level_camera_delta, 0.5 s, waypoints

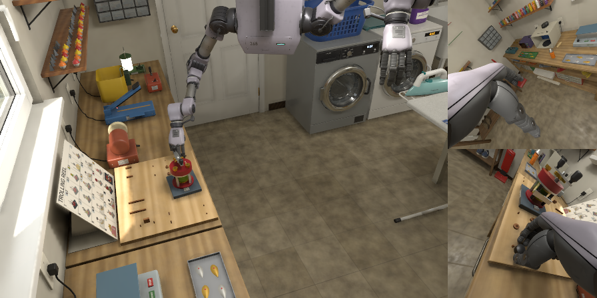R -286 1093 1481, 0 100 0, 3 0 -100, 25, tips 15 27 124, 22 67 125, 5 67 125, -11 40 66, -27 38 60. L 446 492 1017, 0 100 0, 24 0 97, 96, tips 15 12 123, 26 -105 124, 5 -106 125, -16 -106 122, -40 -102 103. Base. Camera 1127, -4 59 81, 100 7 0

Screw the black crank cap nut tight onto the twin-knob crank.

R500500500500500500478t500504500i500495500m500494500r500500500l500500500 B500500500
